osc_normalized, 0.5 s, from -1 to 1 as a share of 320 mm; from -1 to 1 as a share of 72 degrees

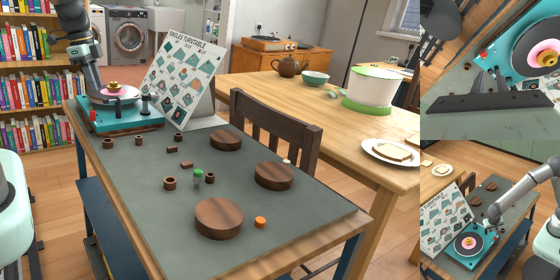R 362 319 959, 20 -15 -97, 59 81 -1, 26. Base. Camera 155 -609 1249, 51 74 -44, 85 -53 8

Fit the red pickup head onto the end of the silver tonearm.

[-0.023, 0.065, -0.085, -0.178, -0.110, -0.498, 0.48, 0.000, 0.000, 0.000]
